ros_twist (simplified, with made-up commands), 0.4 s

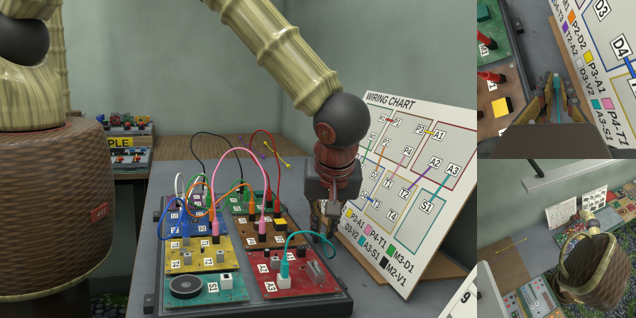R 689 28 828, -7 50 -86, 99 14 0, 14. Base. Camera 711 -701 1160, -25 93 -26, 96 26 1

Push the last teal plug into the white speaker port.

twist: {linear: {x: 0.001, y: -0.001, z: 0.012}, angular: {x: 0.00, y: 0.00, z: 0.00}}
gripper: {position: 0.000}
cmd_vel: {linear: {x: 0.000, y: 0.000}, angular: {z: 0.000}}
